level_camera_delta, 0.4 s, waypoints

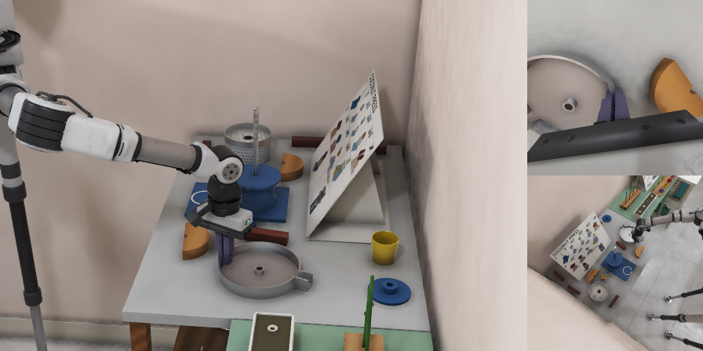R -67 945 1406, 1 100 0, -86 0 51, 3. Base. Camera 961, 1 47 88, 100 -2 0

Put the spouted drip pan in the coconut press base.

R500410501499451499497
